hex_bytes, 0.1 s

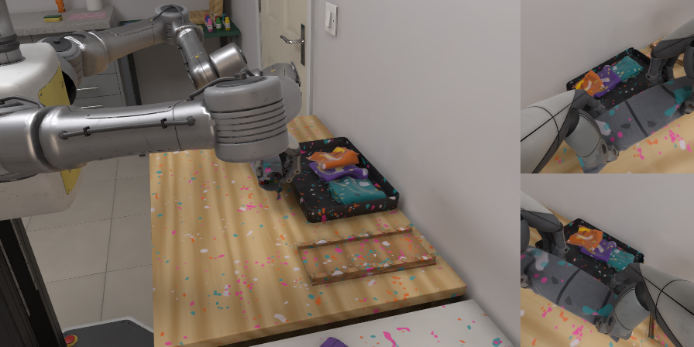R 5 528 934, -29 95 9, 94 26 21, 38, tips 14 24 134, 25 79 136, 7 79 136, -11 72 131. L -26 528 1070, -22 95 -21, -94 -26 -21, 40, tips 14 -23 134, 25 -78 135, 6 -79 136, -12 -80 131. Base. Camera 1427, -2 49 87, 100 4 0

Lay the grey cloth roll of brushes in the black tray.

8028477C581D7FD807C6E8008137F97FD7F47F980080080080080080080F7BC7CD7E08067F9C30800800800800800800800800800800800800800800800
